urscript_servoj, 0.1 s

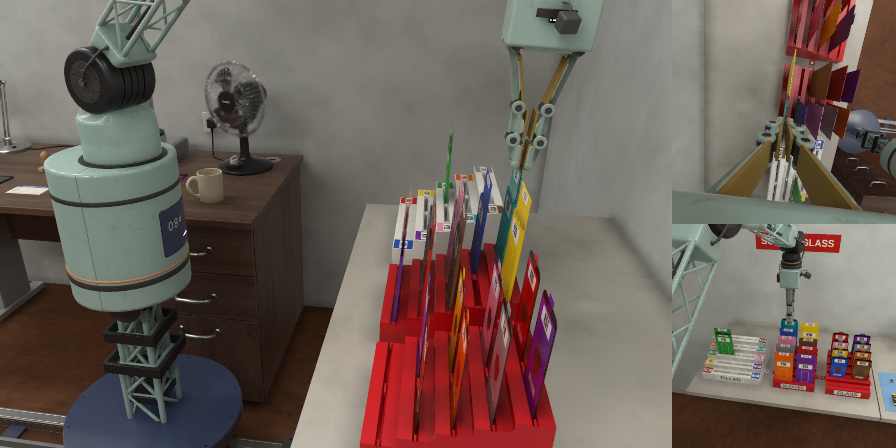R joints 16 42 76 -1 66 74, 875 -255 283, -6 0 -100, -100 -1 6, 4. Torso joints 163. Base. Camera 731 -1137 535, -16 90 -40, 99 17 0
servoj([0.2873, 0.7270, 1.3208, -0.0167, 1.1547, 1.2843])
rq_move(249)
set_torso([0.163])
set_base([0.000, 0.000, 0.0000])

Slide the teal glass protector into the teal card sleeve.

servoj([0.2866, 0.7301, 1.3192, -0.0162, 1.1504, 1.2843])
rq_move(247)
set_base([0.000, 0.000, 0.0003])
